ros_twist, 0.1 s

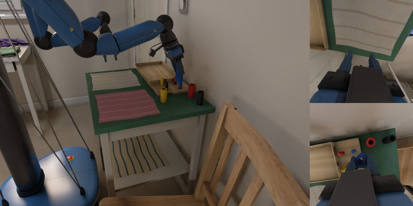R 675 -170 922, 37 -1 -93, 0 -100 1, 34. L 416 223 890, 9 0 -100, -100 3 -9, 50. Base. Camera 258 -992 1251, 30 82 -48, 94 -33 1

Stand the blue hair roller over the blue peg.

right_twist: {linear: {x: 0.082, y: 0.104, z: 0.000}, angular: {x: 0.00, y: 0.00, z: 0.00}}
right_gripper: {position: 0.000}
left_twist: {linear: {x: 0.000, y: 0.000, z: 0.000}, angular: {x: 0.00, y: 0.00, z: 0.00}}
left_gripper: {position: 0.050}
cmd_vel: {linear: {x: 0.000, y: 0.000}, angular: {z: 0.00}}
